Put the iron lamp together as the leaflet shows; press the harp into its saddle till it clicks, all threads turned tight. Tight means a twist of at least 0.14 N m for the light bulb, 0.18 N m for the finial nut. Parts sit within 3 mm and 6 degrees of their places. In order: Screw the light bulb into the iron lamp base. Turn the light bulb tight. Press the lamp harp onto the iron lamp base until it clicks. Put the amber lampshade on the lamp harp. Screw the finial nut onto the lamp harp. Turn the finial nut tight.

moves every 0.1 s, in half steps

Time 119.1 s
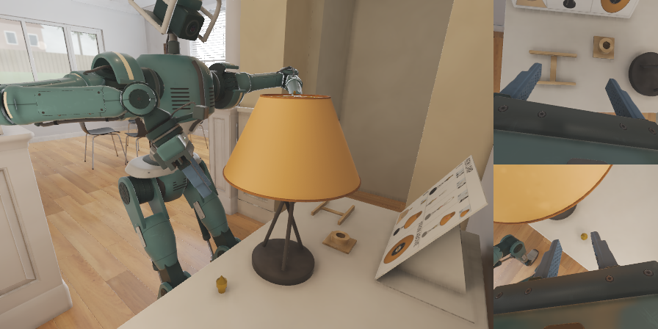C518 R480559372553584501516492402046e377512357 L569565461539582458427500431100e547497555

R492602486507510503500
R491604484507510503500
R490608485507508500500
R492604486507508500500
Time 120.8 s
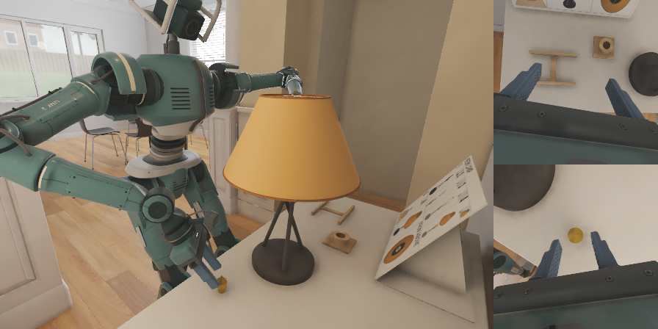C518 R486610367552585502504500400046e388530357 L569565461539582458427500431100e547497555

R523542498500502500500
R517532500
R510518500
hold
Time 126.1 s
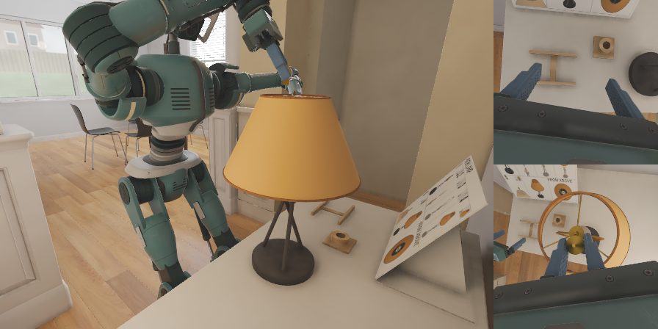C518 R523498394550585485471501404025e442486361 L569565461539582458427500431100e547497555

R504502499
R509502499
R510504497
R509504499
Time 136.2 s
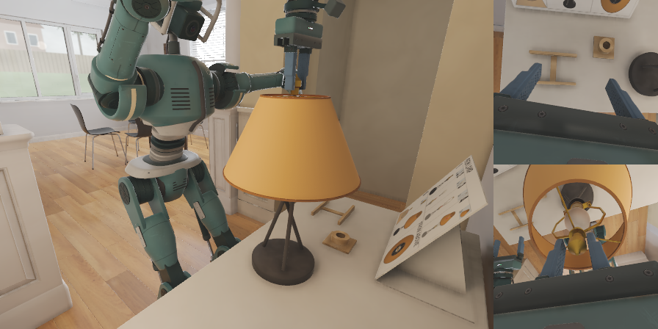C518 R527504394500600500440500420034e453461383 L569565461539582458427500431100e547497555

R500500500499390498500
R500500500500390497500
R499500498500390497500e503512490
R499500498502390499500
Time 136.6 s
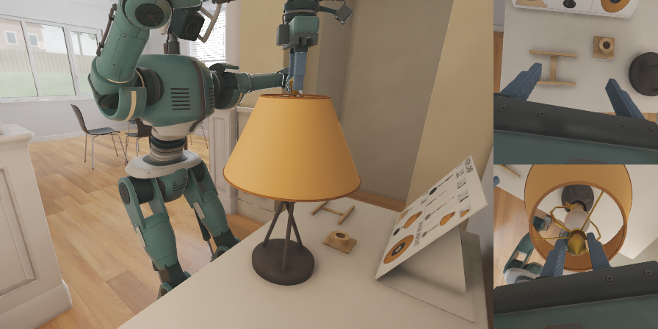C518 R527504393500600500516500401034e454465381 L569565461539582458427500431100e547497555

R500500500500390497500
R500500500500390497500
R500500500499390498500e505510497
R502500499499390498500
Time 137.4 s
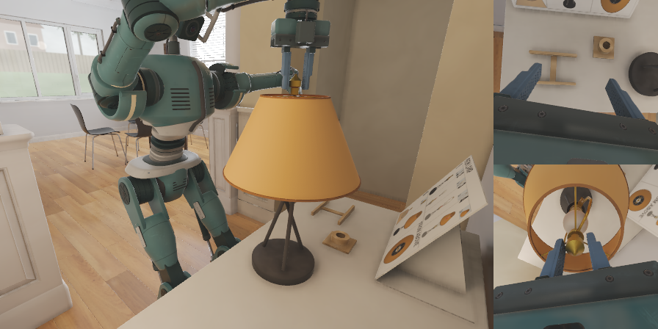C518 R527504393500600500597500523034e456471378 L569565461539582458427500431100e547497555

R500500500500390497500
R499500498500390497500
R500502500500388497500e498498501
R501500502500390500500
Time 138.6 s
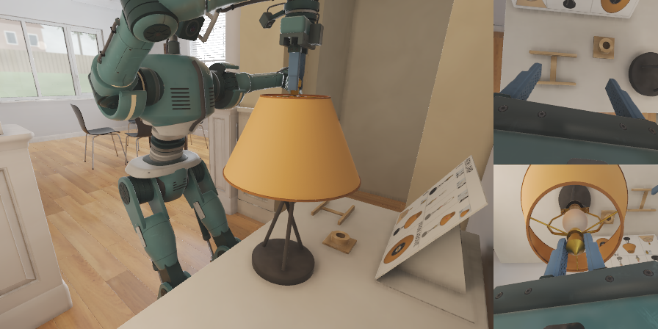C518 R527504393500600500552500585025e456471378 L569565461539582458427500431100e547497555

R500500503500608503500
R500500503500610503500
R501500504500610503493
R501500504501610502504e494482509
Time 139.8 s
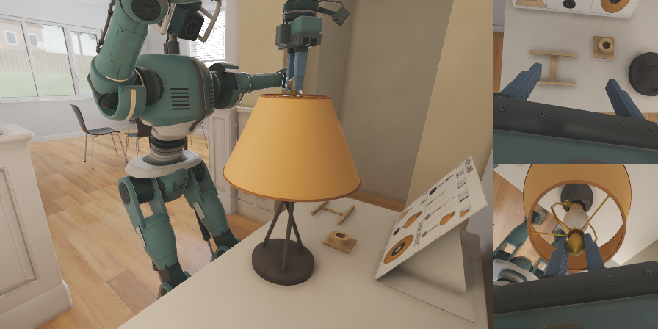C518 R526504393500600499513499401025e453462382 L569564461539582458427500431100e547497555

R503500505501610502500
R503500505501610502500
R505500504501610502500e498480518
R504500502501610502500
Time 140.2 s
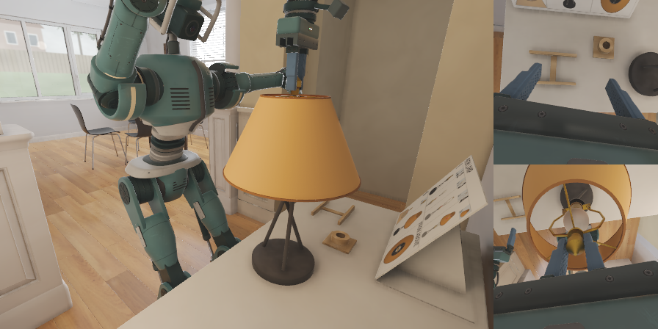C518 R526504393500600500436500423025e452459385 L569564461539582458427500431100e547497555

R504500502500610503500
R504500502500610503500
R504500502500610503500
R502500503500610503500
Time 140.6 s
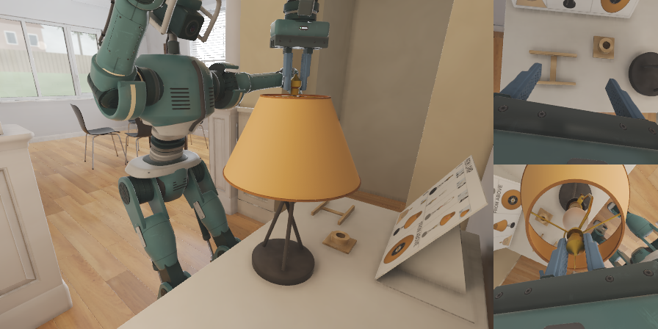C518 R527504393500600500400500495025e452455389 L569564461539582458427500431100e547497555

R502500503500610503500
R502500503500608503500e500492514
R502500503500610503500e502502503
R502500503501610504500
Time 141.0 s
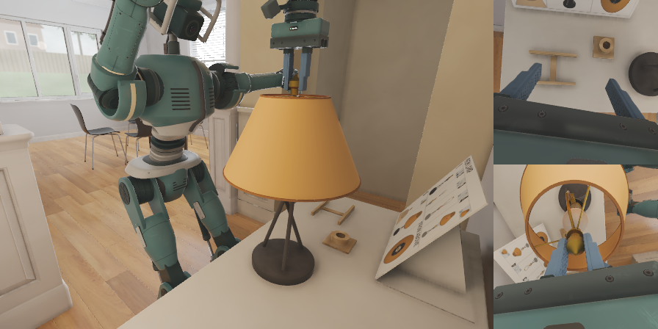C518 R527504393501600499428501569025e451453391 L569565461539582458427500431100e547497555

R502500503502604503500
R502500503501566502500
hold
hold
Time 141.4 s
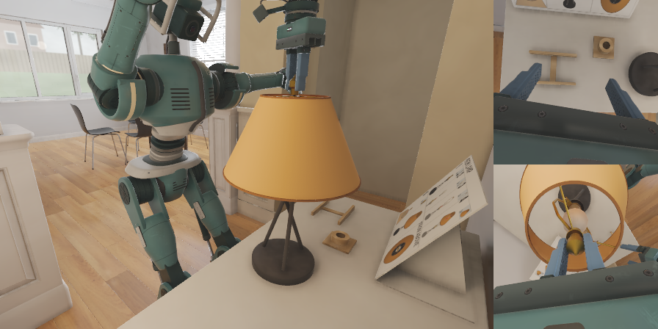C518 R527504393500600499460501592025e451452393 L569564461539582458427500431100e547497555

hold
R501500504503454500510
R501500504502408499509
R501500502502390499500
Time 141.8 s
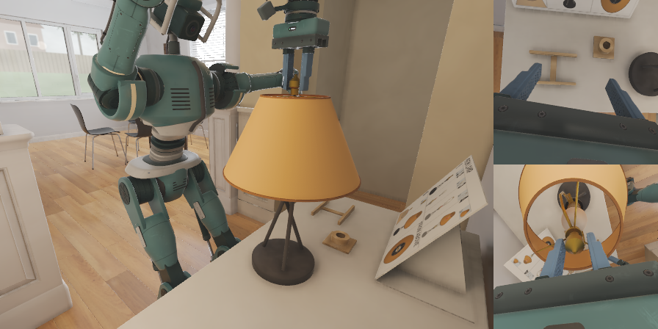C518 R527504394500600500426500567034e452454391 L569565461539582458427500431100e547497555

R499500498500388500500
R499500498500388497500
R500500500500390497500
R500500500500390497500
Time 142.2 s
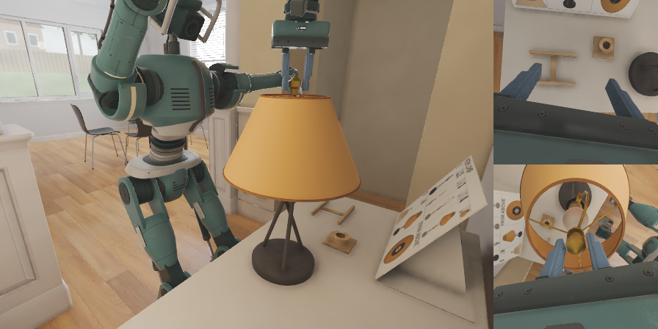C518 R527504393500600500400500491034e452458386 L569565461539582458427500431100e547497555

R500500500500390497500e502512489
R500500500500390497500
R500500500499390498500
R500500500499390498500
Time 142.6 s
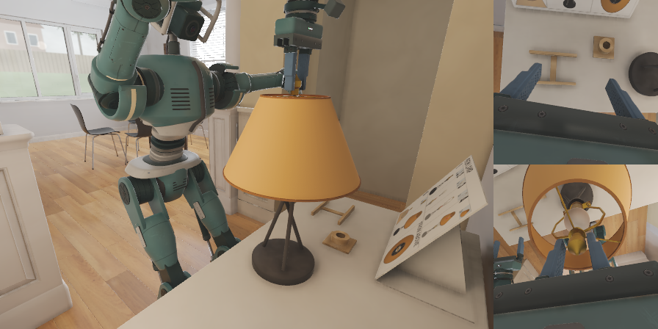C518 R527504394500600500439500421034e453461384 L569565461539582458427500431100e547497555

R500500500500390497500
R500500500502390499500
R500500500500388497500e504512492
R500502500500390497500
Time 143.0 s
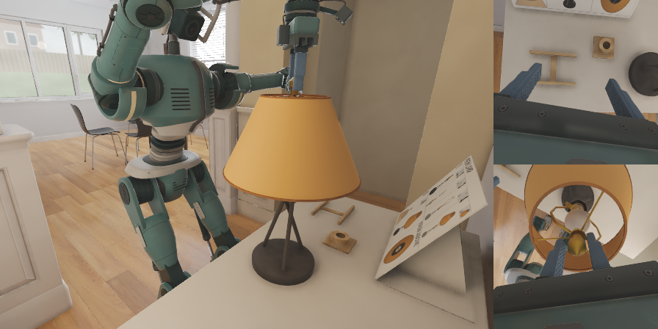C518 R527504394500600500517500401034e454465381 L569565461539582458427500431100e547497555

R500500500500390497500
R500500500500390497500
R500500500499390498500
R500500500499390498500
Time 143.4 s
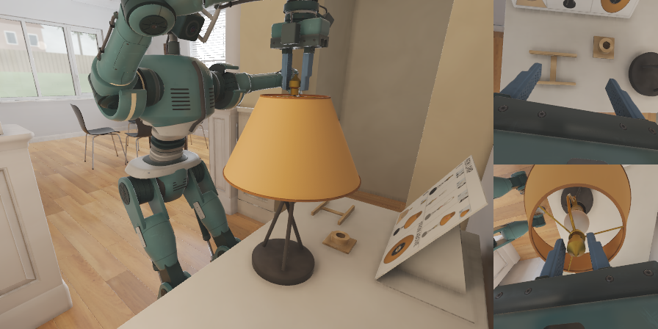C518 R527504394500600500578500437034e455468379 L569565461539582458427500431100e547497555

R500500500502392499500e505508497
R500500497502390499500
R499500498500390497500
R500500500499390498500
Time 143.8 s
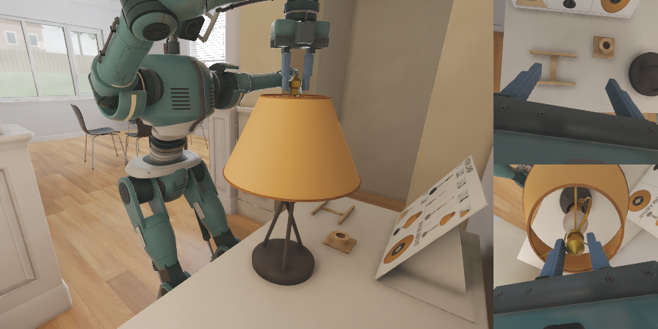C518 R527504393500600500597500523034e456471378 L569565461539582458427500431100e547497555

R500500500499390498500
R501500502500390497500
R500500500500388497500e496494501
R500500500499390498500
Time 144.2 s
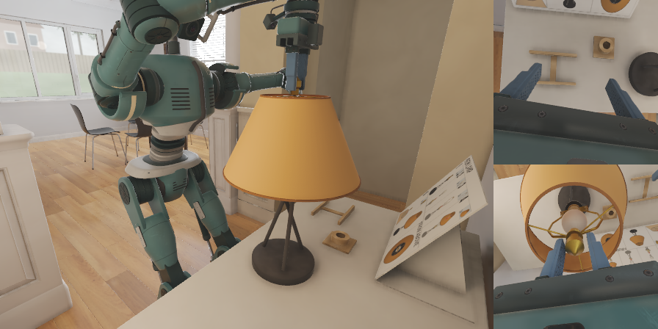C518 R527504393500600500549500587034e456472378 L569565461539582458427500431100e547497555

R500500500500400500500
R500502500500434500500
hold
hold
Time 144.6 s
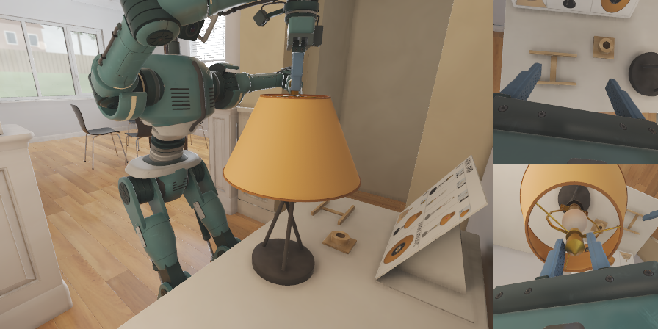C518 R527504394500600500512500599034e457473377 L569565461539582458427500431100e547497555

hold
R500500500500546500485e495488503
R500500500501590502500
R500498500501610502500
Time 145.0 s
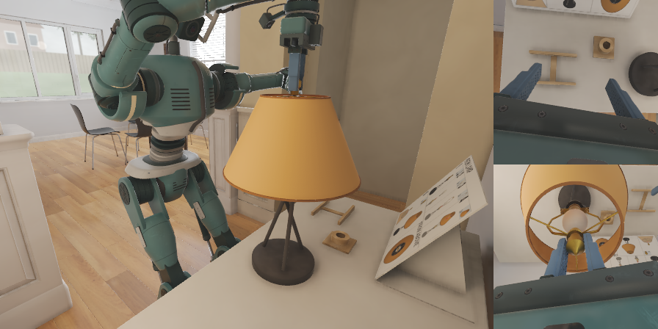C518 R527505393500600500552500585025e456471378 L569565461539582458427500431100e547497555

R500498503500610503500
R500498503500610503500
R501498504500610503493
R501498504501612502504e496482508
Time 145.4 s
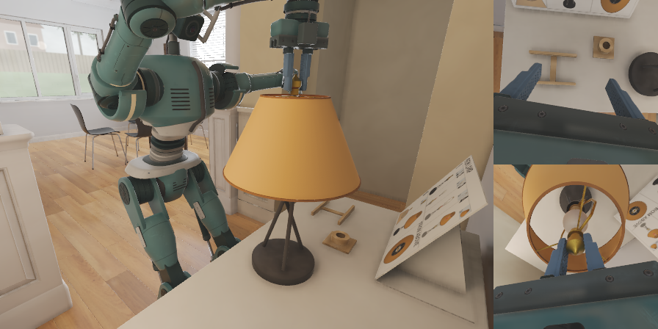C518 R527505393500600500598500520025e455469379 L569564461539582458427500431100e547497555

R501498504501610502500
R501498504500610503500
R501498504500610503500
R503500505501608502500
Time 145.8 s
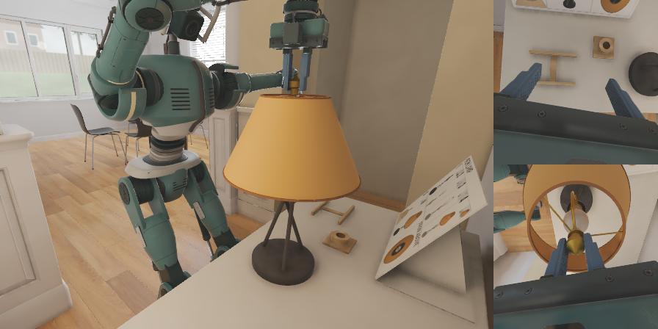C518 R526505393500600499581499442025e454466380 L569564461539582458427500431100e547497555

R503500505501608502500e499482513
R503500505502610503500
R503500505502610503500
R503500505501610502500
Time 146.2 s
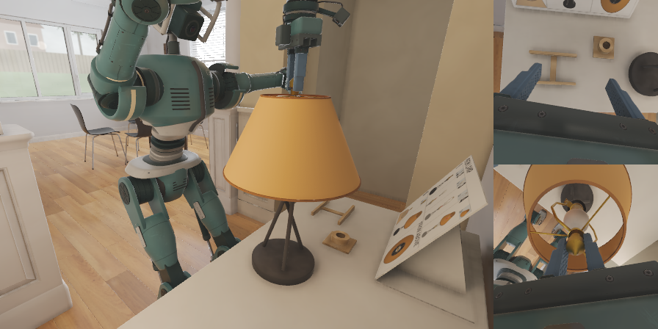C518 R526505393500600500514500401025e453463382 L569564461539582458427500431100e547497555

R503500505501610502500
R504500502501610502500e499482516
R505500504501610502500
R504500502500612503500
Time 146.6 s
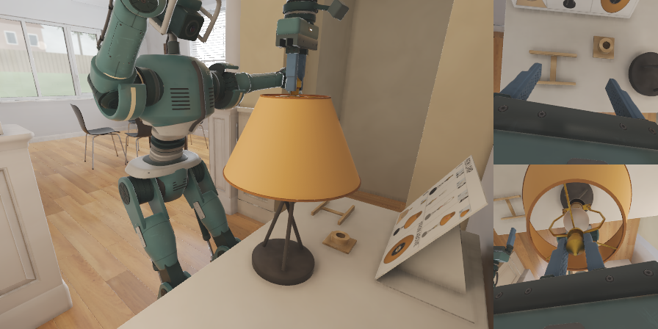C518 R526505393500600500437500423025e452459385 L569564461539582458427500431100e547497555

R504500502500608503500
R504500502500610503500e499480523
R504500502500610503500
R504500502500610503500
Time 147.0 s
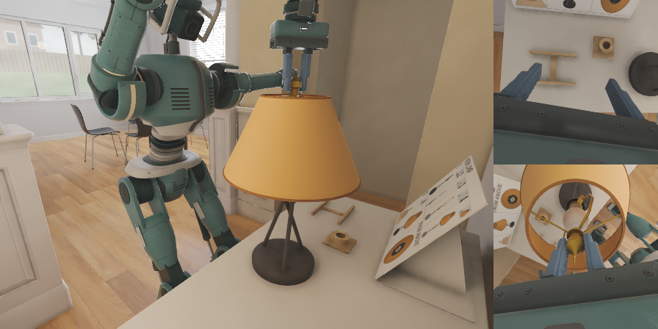C518 R527505393500600500400500493025e452455389 L569564461539582458427500431100e547497555

R504500502500610503500
R502500503500610503500e503496510
R501500502500610503500e501502502
R501500502501608504500
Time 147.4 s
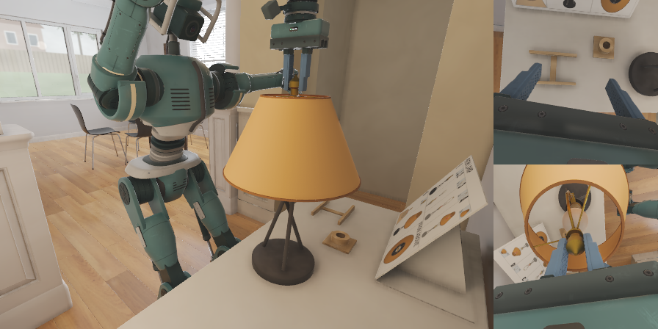C518 R527505393501600499427501568025e451454391 L569565461539582458427500431100e547497555

R501500502502602503500
R502500503501566502500
hold
hold
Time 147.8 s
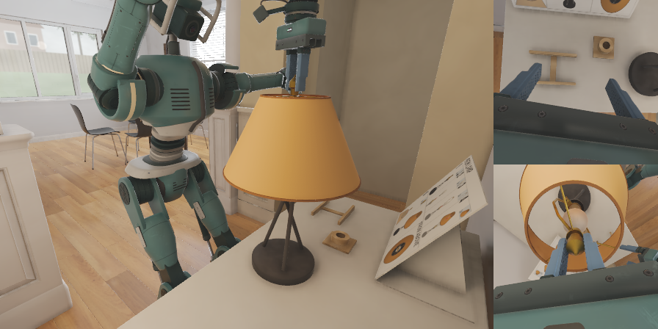C518 R527505393500600499459501591025e451452393 L569564461539582458427500431100e547497555

hold
R500500503503454500510
R500500503502408499509
R501500502500390497500
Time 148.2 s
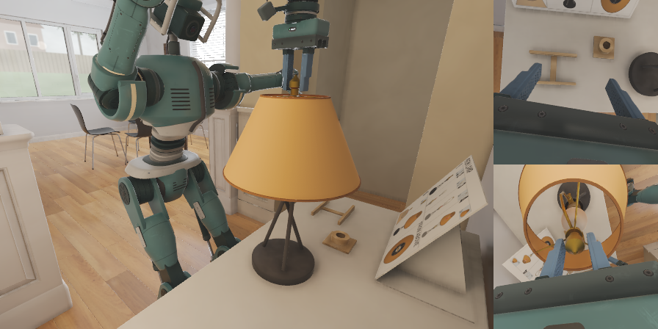C518 R527505394500600500424500565034e451454391 L569565461539582458427500431100e547497555

R500500500499388498500
R499500498500390500500
R500500500502390499500
R500500500500390497500
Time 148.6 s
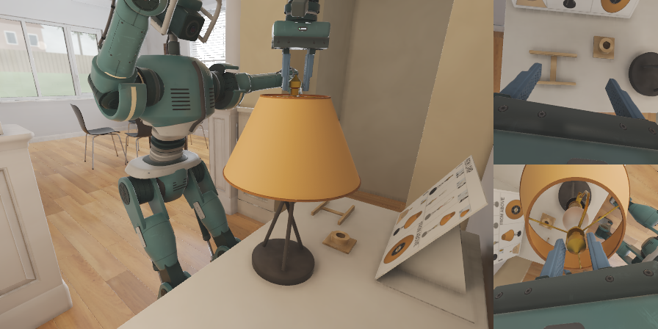C518 R527504394500600500401500489034e452458387 L569565461539582458427500431100e547497555

R499500498500390497500
R500500500500392497500
R502500499500392497500e503512490
R500500500500390497500
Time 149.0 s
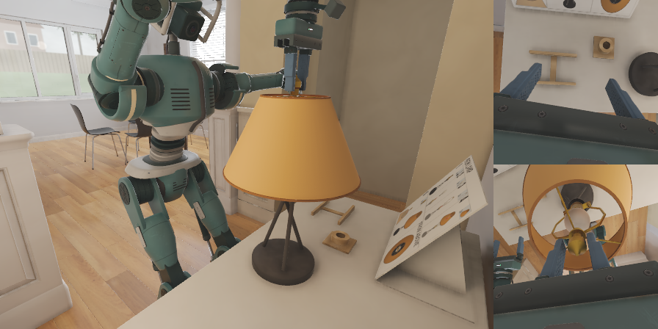C518 R527505393500600500439500420034e453462383 L569565461539582458427500431100e547497555

R500500500499390498500
R500500500499390498500
R500500500500392497500
R500500500502390499500
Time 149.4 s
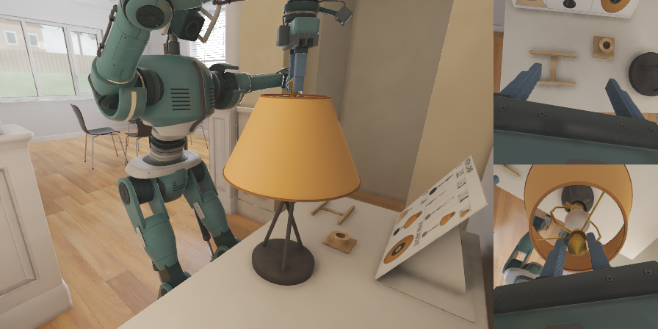C518 R527505394500600500517500401034e454465381 L569565461539582458427500431100e547497555

R500500500500390497500
R500500500500390497500e503508493
R499500498500390497500
R500500500499392498500
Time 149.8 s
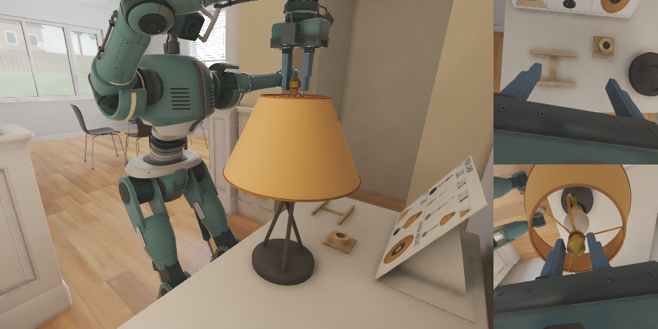C518 R527504393500600500584500445034e455468379 L569564461539582458427500431100e547497555

R500502500499392498500
R500500500502390499500
R500500500502390499500
R500500500499390498500e503508498
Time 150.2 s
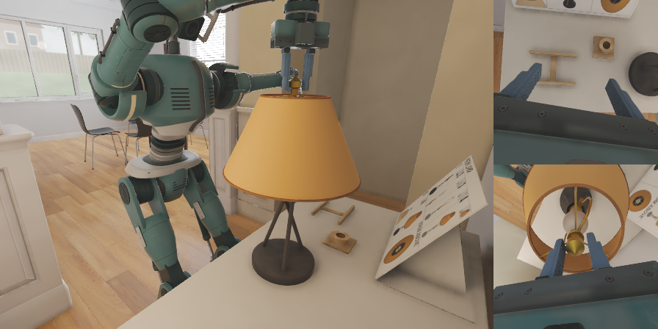C518 R527505394500600500597500523034e456471378 L569565461539582458427500431100e547497555

R500500500499390498500
R500498500500390497500
R500500500502390499500e498498501
R500502500499390498500
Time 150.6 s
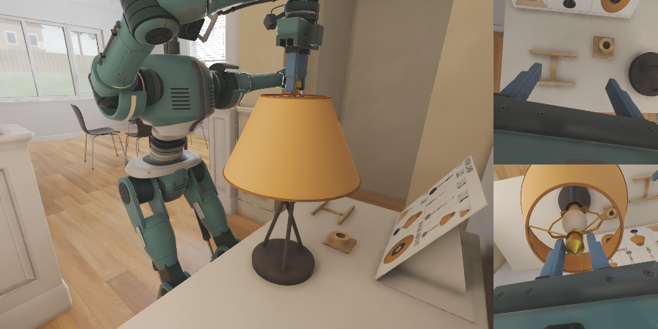C518 R527505393500600500549500587034e456472378 L569565461539582458427500431100e547497555

R500500500499398498500
R500500500500436500500e500502500
hold
R500500500500496500500
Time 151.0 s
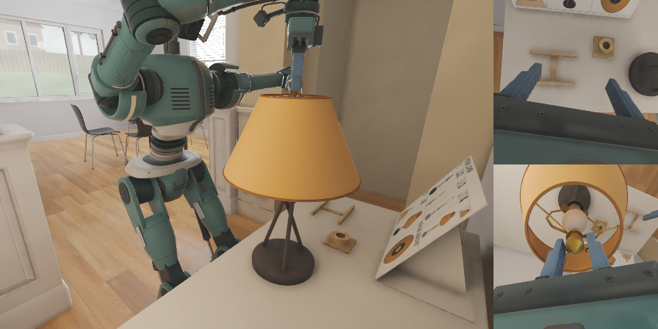C518 R527505394500600500512500599034e457472378 L569565461539582458427500431100e547497555

R500500500
hold
R500500500500508500485
R500500500500546500500
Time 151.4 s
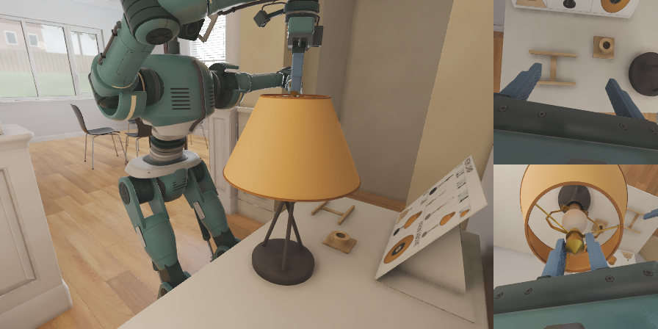C518 R527505393500600500518500598027e457472378 L569565461539582458427500431100e547497555

R500500500501588502500
R500500503501608502500
R500500503500610503500
R500500503500608503493e496484508
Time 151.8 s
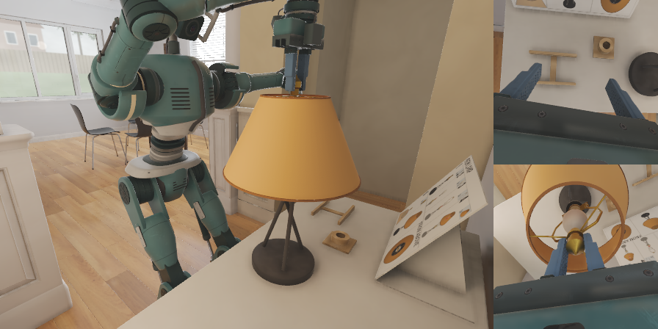C518 R527505393500600500582500557025e456471378 L569565461539582458427500431100e547497555

R501500504500608503504
R501500504500610503500
R501500504500610503500
R501500504501608502500
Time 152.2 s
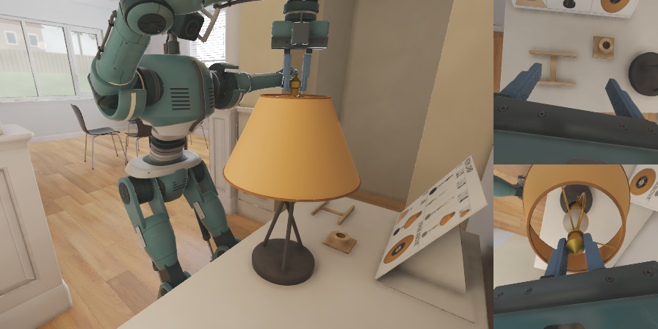C518 R527505393500600500599500489025e455468379 L569564461539582458427500431100e547497555

R502500506501610502500e495482511
R503500505500612503500
R503500505501610504500
R503500505501610502500
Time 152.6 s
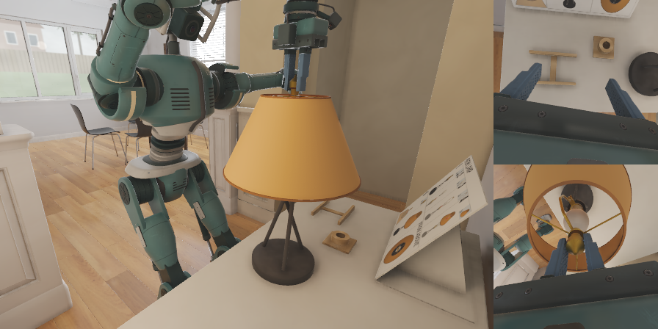C518 R526505393500600499552500414025e454464381 L569564461539582458427500431100e547497555

R503500505501608502500
R502500503501612502500e498482514
R505500504501610502500
R505500504501610502500
